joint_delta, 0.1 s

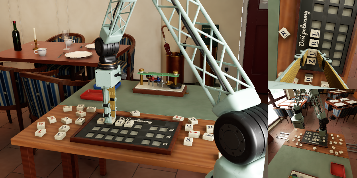R joints 39 40 103 0 36 -39, 629 -486 54, 0 0 -100, 0 100 0, 43. Torso joints 12. Base. Camera 79 854 690, 29 -90 -33, -95 -30 -2

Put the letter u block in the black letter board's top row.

R500503501500496504491
